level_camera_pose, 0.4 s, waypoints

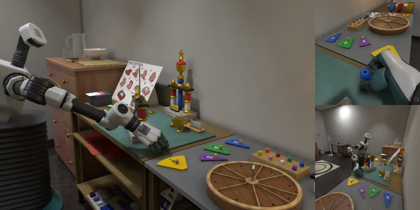R 22 463 1071, 46 77 45, 71 0 -71, 18, tips 15 23 125, 15 69 126, 6 43 74, -10 40 67, -21 39 60. Base. Camera 1210, 0 27 96, 100 0 0
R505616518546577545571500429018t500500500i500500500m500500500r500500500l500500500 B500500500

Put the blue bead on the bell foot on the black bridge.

R505610518545577545570500429002t501517496i502483495m500500497r500500496l501500497 B499500500
